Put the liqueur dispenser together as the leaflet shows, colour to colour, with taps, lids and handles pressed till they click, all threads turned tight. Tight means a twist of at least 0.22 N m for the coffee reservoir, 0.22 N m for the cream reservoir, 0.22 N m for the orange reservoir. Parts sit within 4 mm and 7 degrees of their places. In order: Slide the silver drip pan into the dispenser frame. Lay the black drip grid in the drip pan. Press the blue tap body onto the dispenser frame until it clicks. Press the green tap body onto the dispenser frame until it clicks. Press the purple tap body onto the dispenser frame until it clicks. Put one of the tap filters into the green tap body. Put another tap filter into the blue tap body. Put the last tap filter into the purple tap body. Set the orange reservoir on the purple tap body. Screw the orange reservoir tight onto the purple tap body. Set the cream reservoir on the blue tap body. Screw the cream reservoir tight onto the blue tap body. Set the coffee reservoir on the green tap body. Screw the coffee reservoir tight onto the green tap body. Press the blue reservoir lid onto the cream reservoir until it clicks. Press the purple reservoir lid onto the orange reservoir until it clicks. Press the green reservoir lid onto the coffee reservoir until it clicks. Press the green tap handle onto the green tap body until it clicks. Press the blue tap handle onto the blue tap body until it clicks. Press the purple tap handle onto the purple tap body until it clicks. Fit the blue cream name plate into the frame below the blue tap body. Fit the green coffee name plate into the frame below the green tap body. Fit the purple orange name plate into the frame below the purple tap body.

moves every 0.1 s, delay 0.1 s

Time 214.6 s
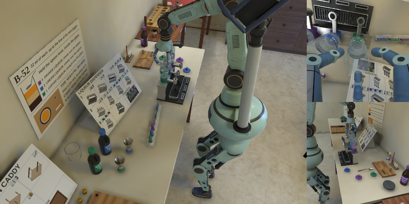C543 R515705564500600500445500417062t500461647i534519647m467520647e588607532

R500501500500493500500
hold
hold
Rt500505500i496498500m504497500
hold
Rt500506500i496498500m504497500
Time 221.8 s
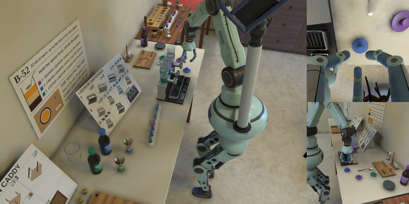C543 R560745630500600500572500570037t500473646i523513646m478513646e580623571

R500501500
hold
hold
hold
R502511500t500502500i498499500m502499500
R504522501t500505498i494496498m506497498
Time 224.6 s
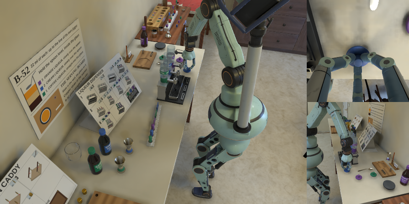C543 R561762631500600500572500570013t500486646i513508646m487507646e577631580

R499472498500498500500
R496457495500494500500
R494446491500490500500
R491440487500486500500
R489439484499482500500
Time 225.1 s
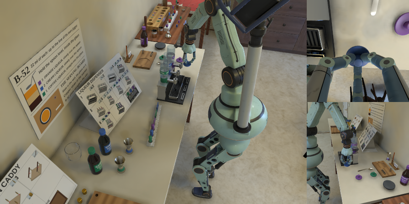C543 R560745629500600501566500575013t500486646i513508646m487507646e580622570

R488440481499478500500
R486440479500475500500
R485442476500472500500
R483442472499468500500
R480447469499464499500
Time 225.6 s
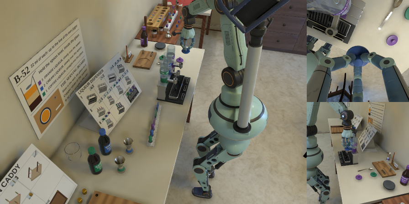C543 R553712618499600501529499596013t500486646i512508646m487507646e587611548

R476453466499460500500
R469464463499458500500
R463478462499457500500
R458491461499456500500
R457500462499456500500i471482476m529485478
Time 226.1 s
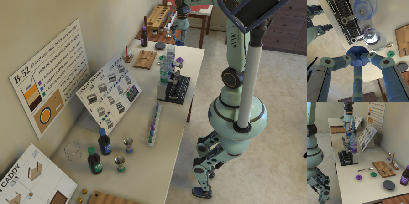C543 R538690600500600501457499590013t500486646i512508646m487507646e592607534

R463508468499463501500
R474513477499473501500
R486510487499485501500
hold
hold
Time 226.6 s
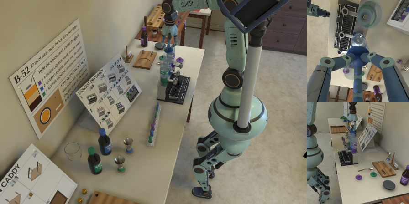C543 R522693585500600500415500552013t500486646i513507646m487508646e589608534

R500500500
hold
R500502500500500501500
R500504500499500502500
R500506499
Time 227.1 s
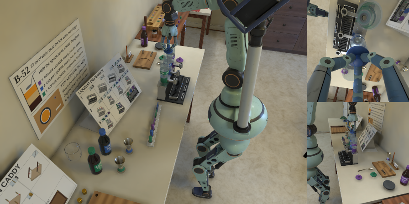C543 R522694585499600500414499552013t500486646i513507646m487508646e589608534

R500508500
R500508500
R500507500
R500505500
R500504500
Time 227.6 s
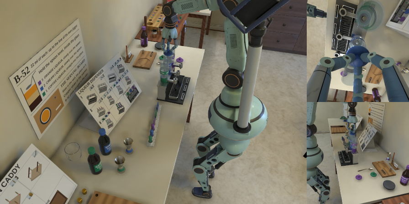C543 R522698585498600499414499552013t500486646i513507646m487508646e588608535

R500503500
hold
hold
R500505500
R500510500
R500513500
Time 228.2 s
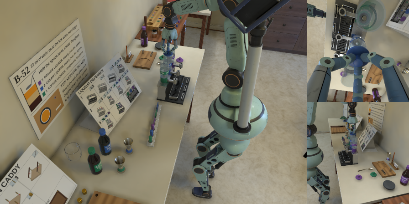C543 R522699585497600499414498552013t500487645i513507646m487508645e588608535

R500516500i471483477m528483478
R500517500
R500517500
R499517500i471483479m528483480
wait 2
R499510500
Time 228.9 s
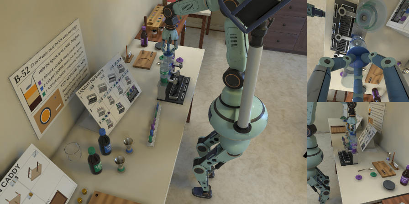C543 R522699585497600500414497552013t500487644i513508645m488508644e588608535

R499504500
R499500500
R499498500
R500498500
hold
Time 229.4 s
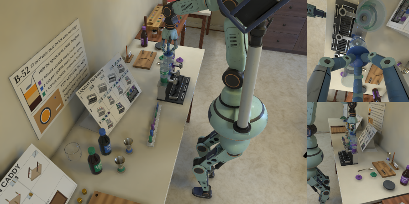C543 R522699585498600499414499552013t500487645i513508646m487508645e588608535

hold
Rt500518490i476486483m523486484
Rt500507497i490494495m510494495
Rt500499500i501500500m499500500
R500499500t500497500i502502500m498502500
Rt500496500i504502500m496502500
Rt500493500i506504500m494504500
Rt500493500
Rt500495500i504502500
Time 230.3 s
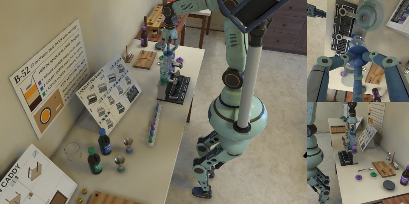C543 R522698585498600499414499552023t500481646i517510646m483510646e588608535

Rt500498501
Rt500499501
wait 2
R500490500t500498500i502501500m498501500
R501481502
R504479512t500498500
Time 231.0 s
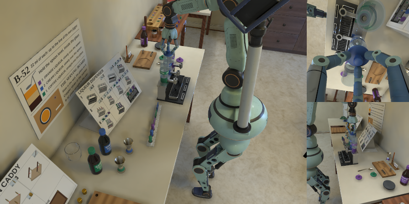C543 R522697585498600499414499552033t500476647i521512646m479513646e589608534

R508483524
R513492539500500499500
R517501551
R519510556
R520517557
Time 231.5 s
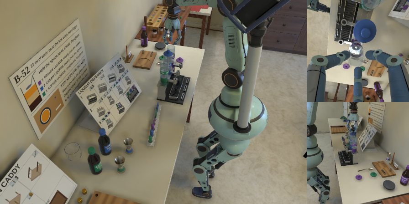C543 R528690600498600499414499552037t500474647i523513646m478513646e587609539

R519523557501500499500
R518528554
R517533551
R517537549
R516540545502500500500
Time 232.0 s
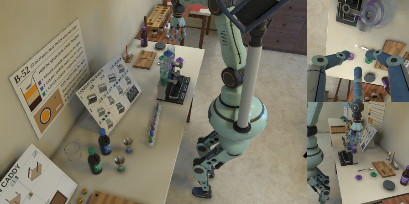C543 R538703630499600498414500552037t500474647i523513646m478513646e580616559

R516544543
R514547540
R513550539
R512552535
R510552530
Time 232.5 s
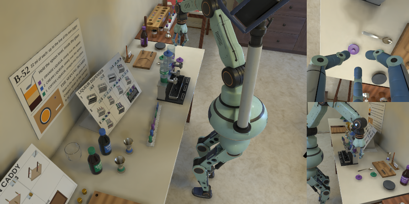C543 R547726653499600499414500552037t500474647i523513646m478513646e577630579

R507544522
R505535514
R502519507
hold
hold
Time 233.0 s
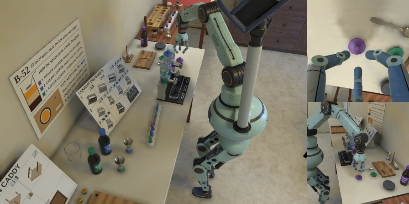C543 R551747664499600499414500552037t500474647i523513646m478513646e576643591

hold
R501511500t500501500m499500500
R502523501t500507498i492496498m507496498
R501529501t500502500i498499500m501499500
R500529500t500508497i490494496m510494496
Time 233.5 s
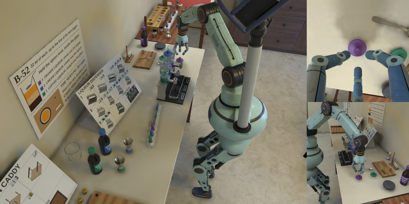C543 R551751664499600500414499552034t500475646i522513646m478513646e575645593

R500523500t500498501i502501501m498501501
R500516500
R500508500
R500502500
R500500500
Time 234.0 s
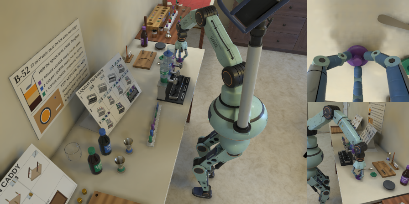C543 R551762664499600500414500552031t500476646i520511646m480512646e574650596

hold
Rt500505500i496498500m503498500
hold
Rt500505500m503498500
Rt500505500i496498500m504498500
Rt500505500i496498500m504498500
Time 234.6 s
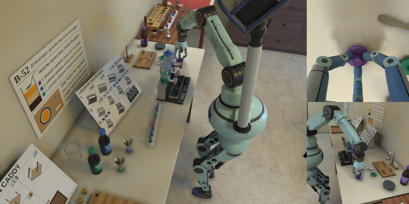C543 R551762664499600500414499552025t500481647i517510646m482511646e574650596

Rt500505500i496498500
Rt500505500i496497500m504498500
Rt500501500i499499500m500499500
Rt500510495i488492493m512493494
Rt500519489i477486484m523487485
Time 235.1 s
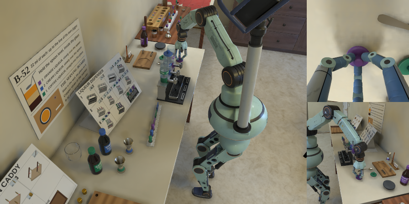C543 R551762664499600500414499552017t500485647i514509647m485509647e574650596

Rt500525484i470482476m530483477
Ri471483477
Rt500523485
Rt500520488i474485481m526485482
Rt500515491i479488486m520488487
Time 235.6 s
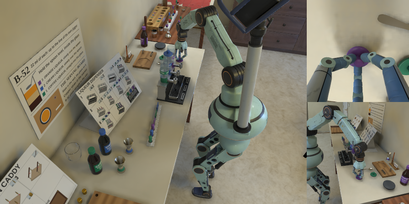C543 R551762664499600500414499552013t500488646i513508646m486508646e574650596

R500498500
R500489500
R499477498m521489487
R498463493
R495451487
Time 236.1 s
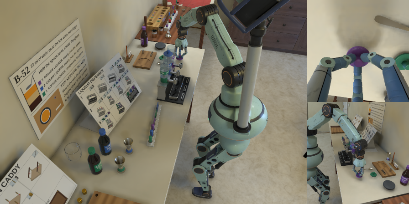C543 R551755663499600500414499552013t500487646i513507646m486508646e574647594

R493446481
R491445477t500518490i476487483m524487484
R490446473t500520488i473486480m526486481
R489447471499500499500t500523486i471484477m529484478
R488449468i471484478
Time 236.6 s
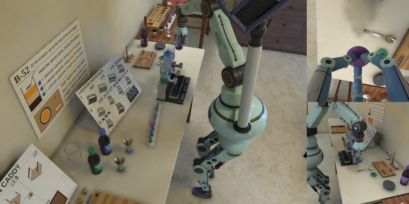C543 R546726651499600501414499552013t500487646i513507646m486508646e577630579

R486451465t500522486
R486454463
R485454460
R484459457
R482465454
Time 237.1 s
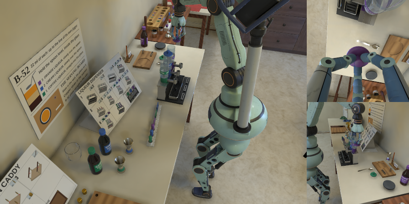C543 R539700631500600501414500552013t500488645i513508646m486508646e580617560

R481476452
R480486452
R483498459
R487506469
R493507484t500519489i473486481m527486481
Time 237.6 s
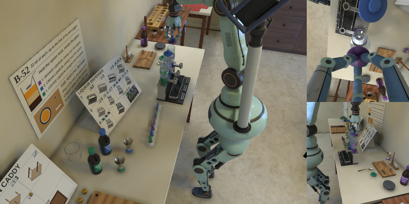C543 R529692608500600501414500552013t500488645i513508646m486508646e584610544

R497503495t500517491i476488484m524488484
Rt500515492i478489486m522490486
hold
hold
R501502500499500501500
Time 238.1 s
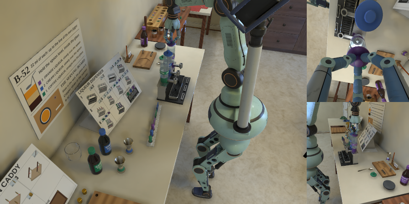C543 R528693605500600500414500552013t500487646i513508646m486508646e584610542

R503504500499500502500
R502506500
R501508500
R500508500
R500506500
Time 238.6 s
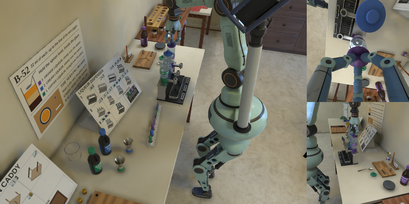C543 R528696605498600499414499552013t500487646i513508646m486508646e584610543

R500505500
R500505500
hold
hold
R500505500t500519489i474487482m526487482
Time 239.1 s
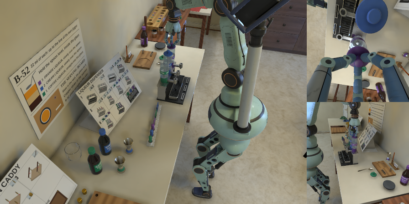C543 R528698605498600499414499552013t500487646i513508646m486508646e584610543

R500510500i473486481m527486481
R500513500t500522487i470485478m529485479
R500516500t500522486i471483478m528484479
R500517500
R499517501m528484480
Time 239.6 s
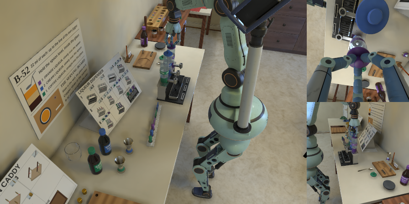C543 R528699605497600500414498552013t500488645i513508645m486508644e584610543

R499517501
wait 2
R499510501
R499503501
R500500501
R500498500
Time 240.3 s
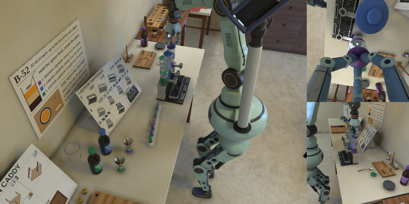C543 R528699605498600499414499552013t500488645i513507645m486508645e584610543

R500497500
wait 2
Rt500512494i484491491m515491492
Rt500501500i499500500m501500500
Rt500498500i502501500m498501500
Rt500496499i503502499m497502499
Rt500492499i505503499m494503499
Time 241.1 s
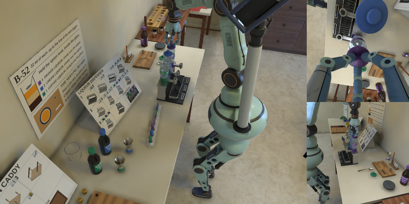C543 R528698605498600499414499552017t500486646i515508647m484509646e584610543

Rt500491500i506504500m493504500
Rt500493501i505503501m497502501
Rt500497501
Rt500499501m501500501
Rm500500501
hold
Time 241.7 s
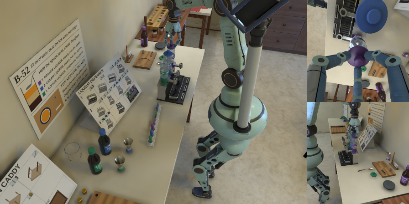C543 R528698605498600499414499552032t500476646i521512646m479512646e584610543

hold
R500491500t500498500i502501500m498501500
R500482502
R499482510
R497489521
R494502534500499500500
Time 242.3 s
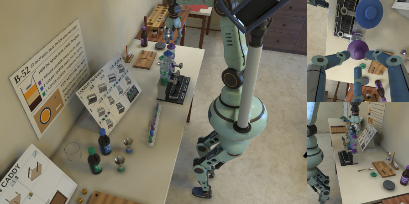C543 R528692608498600499414499552036t500474646i522513646m477513647e584610543

R492516544
R491527550501500499500
R491534551
R491537548
R491540548
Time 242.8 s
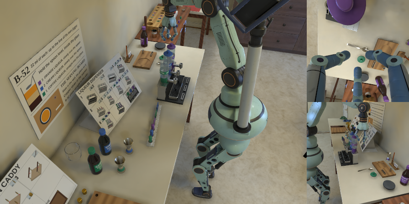C543 R524703632499600499414500551037t500474646i523513646m477513647e574620561

R491542547
R492542544
R492544543501500500500
R493546542
R494547540
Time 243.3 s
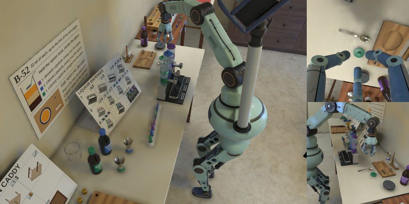C543 R520726656500600499414501551037t500474646i523513646m477513647e565641583

R495546536
R496540528
R497532520
R498517510
hold
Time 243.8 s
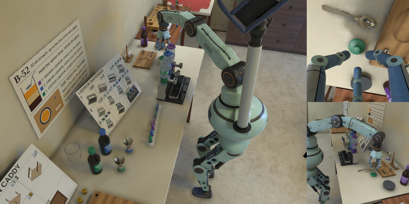C543 R518746672500600499414500551037t500474646i523513646m477513647e561667598

R500500500501500500500
hold
R500502500m501500500
R501511500t500506498i492495497m508495497
R502521500t500501500i499500500m501500500
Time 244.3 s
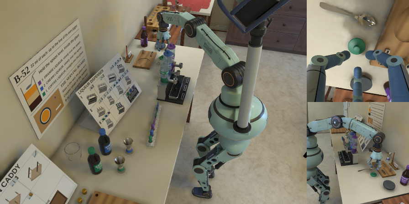C543 R518747672500600500414500551036t500474646i523513646m477513647e561668598

R502528501t500509497i489494495m511494495
R501529501t500498501i502501501m498501501
R501524500t500498501
R500516499t500496502i505503503
R500508500
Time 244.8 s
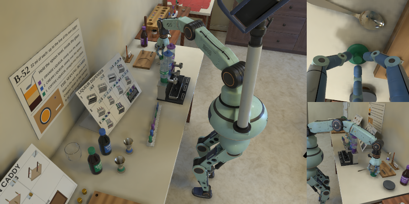C543 R519761672500600500414500551029t500476646i519511645m481511646e560673600

hold
hold
hold
Rt500505500i496497500m503498500
hold
Rt500505500i496497500m504498500
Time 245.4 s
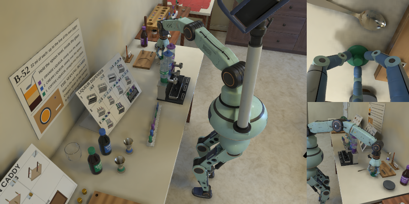C543 R519762672500600500414500551029t500478647i519511647m481511646e560674600

Rt500505500i496498500m504498500
Rt500505500i496498500
Rt500505500i496498500m504498500
Ri498499500m504498500
Rt500500499i500500499
Rt500506497i492495496m506497497
